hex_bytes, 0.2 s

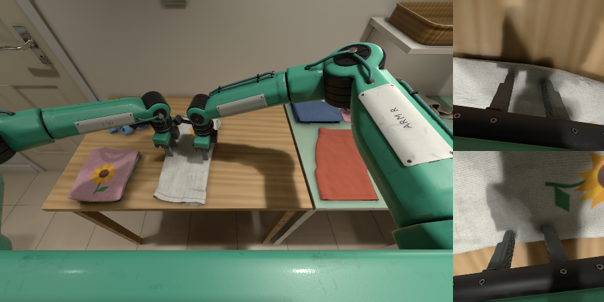R -76 572 425, 0 100 -1, 11 1 99, 42. L -213 573 442, 0 100 0, 10 0 99, 40. Base. Head 0 53. Camera 601, 0 80 60, 100 0 0

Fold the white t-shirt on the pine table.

8067FB83A8017FD8109F58057FC843800800800A23800800800800800
